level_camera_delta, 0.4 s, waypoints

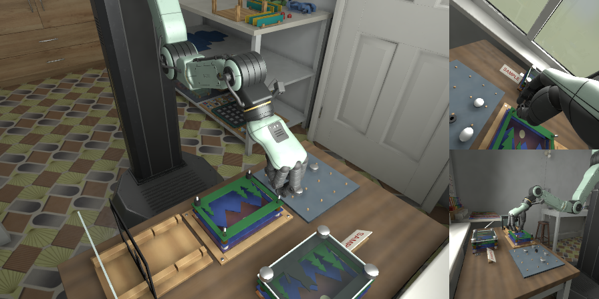R 130 474 486, 0 100 0, 59 0 -81, 5, tips 19 42 148, 31 66 149, 8 66 149, -13 52 68. Base. Camera 1304, 0 61 79, 100 -1 0

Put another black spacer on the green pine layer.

R501515499500500500495t501510497i499495498m500496498r500500500 B500500500
